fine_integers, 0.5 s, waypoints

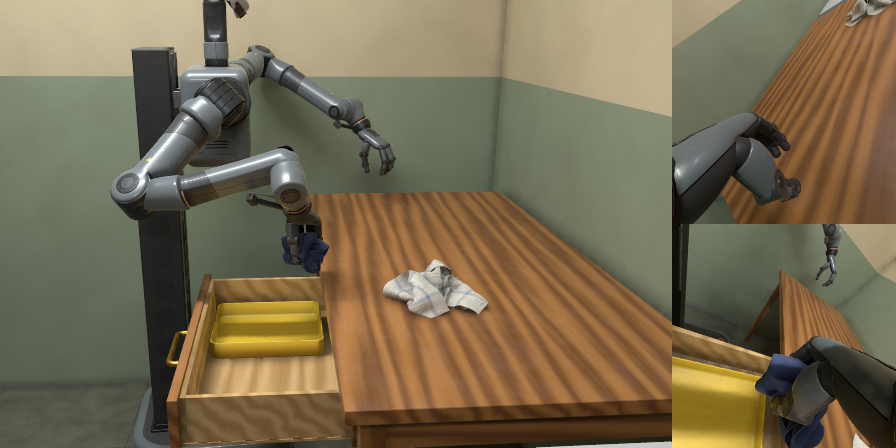R 232 -374 862, 0 0 -100, 45 89 0, 17, tips 16 26 124, 25 60 125, 6 60 125, -13 54 121. L 543 270 922, 2 -1 -100, -76 65 -2, 42, tips 17 -18 124, 26 -76 125, 6 -77 125, -15 -76 121. Base. Camera 91 -1836 1376, 15 95 -29, 99 -15 1
23187,-37427,86244,7290,30527,63,1714,1614,2615,12351,2465,5987,12514,560,5970,12509,-1321,5417,12109,54317,27050,92150,-13060,28437,-318,4219,1683,-1758,12365,2619,-7602,12450,560,-7651,12453,-1519,-7613,12120,0,0,0

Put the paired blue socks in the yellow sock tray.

16291,-38466,81255,7725,30515,43,1334,1649,2872,12307,2480,5852,12412,560,5890,12487,-1335,5378,12096,54278,27096,92166,-13058,28433,-317,4245,1697,-1770,12366,2628,-7667,12455,560,-7667,12457,-1568,-7654,12147,0,0,1
